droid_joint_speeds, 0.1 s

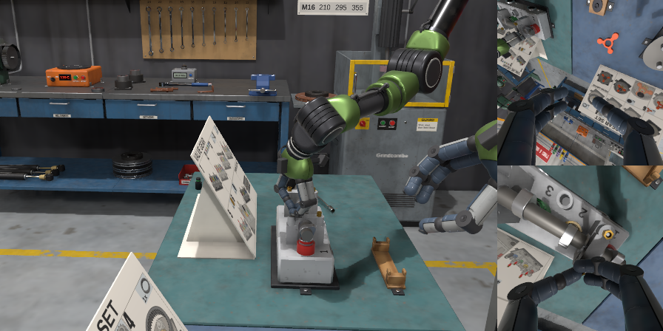R joints -44 35 49 -40 -90 -80, 544 134 149, 1 0 -100, -60 80 0, 0, tips 0 -7 129, 12 1 128, -12 11 131. L joints 62 11 116 15 -95 -125, 409 574 357, 62 -33 -72, -1 91 -42, 36, tips 0 27 145, 12 -26 146, -12 -26 146. Torso joints 768. Base. Camera 602 1116 585, 4 -95 -32, -100 -5 1

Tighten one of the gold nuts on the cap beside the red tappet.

[0.00, 0.00, 0.00, 0.00, 0.00, 0.00, 1.00, 0.000, 0.000, 0.000, 0.000, 0.000, 0.000, 0.000, 0.000, 0.000, 0.00, 0.00, 0.00, 0.00, 0.00, 0.00, 0.72, 0.000, 0.000, 0.000, 0.000, 0.000, 0.000, 0.000, 0.000, 0.000, 0.000, 0.000, 0.000, 0.00]
